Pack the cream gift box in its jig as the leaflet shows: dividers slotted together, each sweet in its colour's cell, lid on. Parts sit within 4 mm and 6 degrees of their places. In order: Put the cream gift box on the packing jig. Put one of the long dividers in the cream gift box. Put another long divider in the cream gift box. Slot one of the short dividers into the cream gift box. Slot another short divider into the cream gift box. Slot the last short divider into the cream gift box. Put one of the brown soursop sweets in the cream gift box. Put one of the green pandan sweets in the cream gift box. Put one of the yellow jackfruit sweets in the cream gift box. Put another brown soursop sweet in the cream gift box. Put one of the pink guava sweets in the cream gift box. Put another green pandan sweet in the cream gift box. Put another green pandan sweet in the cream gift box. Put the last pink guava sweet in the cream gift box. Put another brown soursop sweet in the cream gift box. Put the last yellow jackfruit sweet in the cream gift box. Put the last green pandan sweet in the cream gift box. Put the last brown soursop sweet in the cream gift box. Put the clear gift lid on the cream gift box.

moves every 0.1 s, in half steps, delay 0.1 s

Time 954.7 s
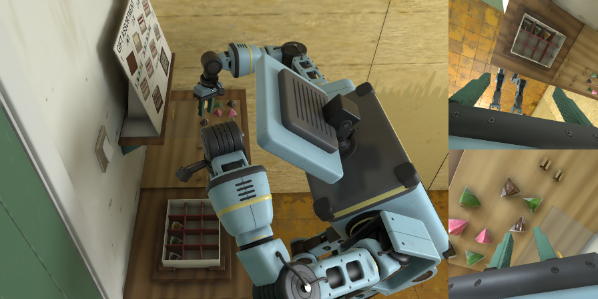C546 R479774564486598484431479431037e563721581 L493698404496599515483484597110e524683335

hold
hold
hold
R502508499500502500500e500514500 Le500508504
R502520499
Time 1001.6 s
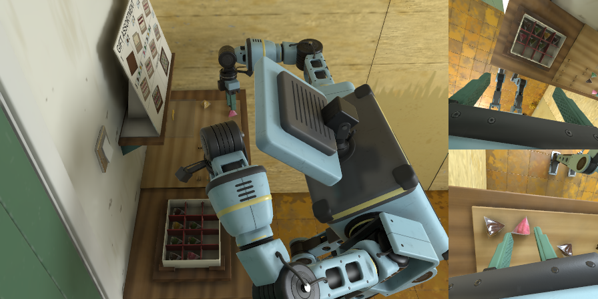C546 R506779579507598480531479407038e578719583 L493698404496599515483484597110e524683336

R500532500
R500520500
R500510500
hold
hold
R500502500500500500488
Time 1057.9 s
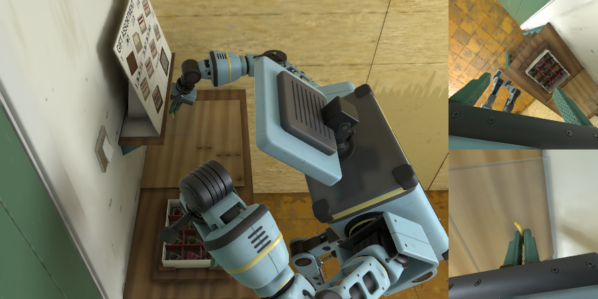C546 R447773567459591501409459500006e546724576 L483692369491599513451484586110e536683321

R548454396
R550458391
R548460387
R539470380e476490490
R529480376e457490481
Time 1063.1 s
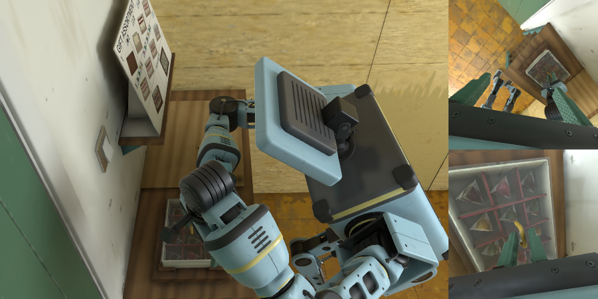C546 R470766429458591500409458499020e497722505 L483692369491599513451484586110e536683321

R516470502
R531452513
R546440528e504462524
R557444550e509444548
R564454565e515434563
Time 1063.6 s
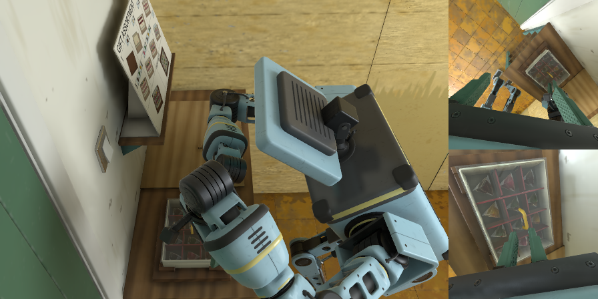C546 R480753434458591499409458499020e498713511 L483692369491599513451484586110e536683321

R561462570e522436564
R554468562e520460554
R540478544e515480535
R524488527
R510494513
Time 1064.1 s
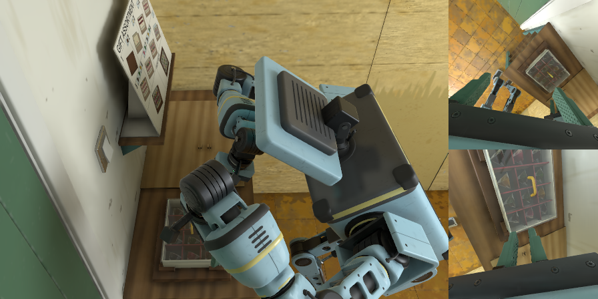C546 R492745448458591499409458499020e502704524 L483692369491599513451484586110e536683321

hold
hold
hold
hold
hold
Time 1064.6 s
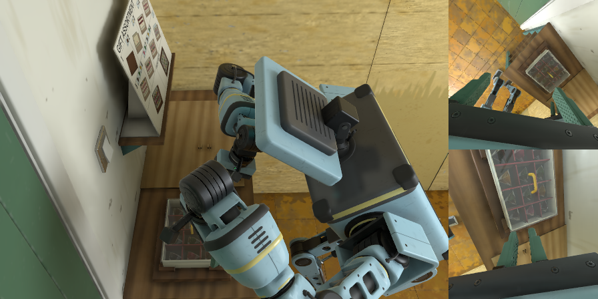C546 R492745449458591500409458499020e502704524 L483692369491599513451484586110e536683321

hold
hold
hold
hold
hold
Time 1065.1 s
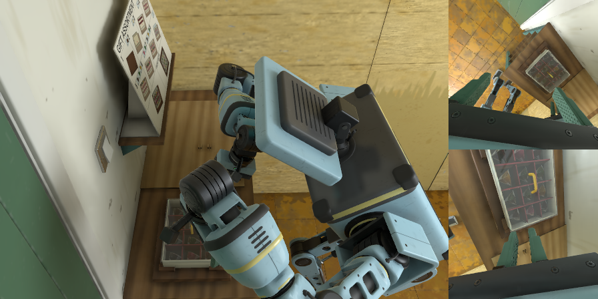C546 R492745449458591500409458499020e502704524 L483692369491599513451484586110e536683321

done
